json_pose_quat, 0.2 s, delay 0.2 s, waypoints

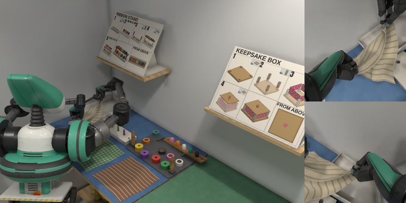R 744 -165 126, 6 25 -97, 64 74 23, 0, tips 13 42 124, 22 48 125, 4 51 125, -12 47 122, -27 49 109. L 586 -76 77, 12 -7 -99, -77 -63 -5, 0, tips 15 -47 121, 18 -58 126, 4 -50 124, -12 -48 122, -27 -50 110. Base. Camera -1201 -577 1165, 88 3 -47, 4 -100 1
{"right": {"position": [0.744, -0.165, 0.126], "rotation": [0.015, -0.341, -0.931, -0.126], "gripper": 0.000, "thumb": [0.013, 0.042, 0.124], "index": [0.022, 0.048, 0.125], "middle": [0.004, 0.051, 0.125], "ring": [-0.012, 0.047, 0.122], "little": [-0.027, 0.049, 0.109]}, "left": {"position": [0.586, -0.076, 0.077], "rotation": [0.005, 0.901, -0.428, 0.067], "gripper": 0.000, "thumb": [0.015, -0.047, 0.121], "index": [0.018, -0.058, 0.126], "middle": [0.004, -0.050, 0.124], "ring": [-0.012, -0.048, 0.122], "little": [-0.027, -0.050, 0.110]}, "base": [0.000, 0.000, 0.000]}

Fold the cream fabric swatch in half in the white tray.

{"right": {"position": [0.734, -0.170, 0.166], "rotation": [-0.060, -0.365, -0.912, -0.176], "thumb": [0.019, 0.073, 0.107], "index": [0.019, 0.030, 0.116], "middle": [0.005, 0.041, 0.120], "ring": [-0.012, 0.048, 0.122], "little": [-0.027, 0.050, 0.109]}, "left": {"position": [0.585, -0.066, 0.127], "rotation": [0.010, 0.892, -0.443, 0.088], "thumb": [0.019, -0.069, 0.109], "index": [0.020, -0.039, 0.117], "middle": [0.004, -0.044, 0.121]}}
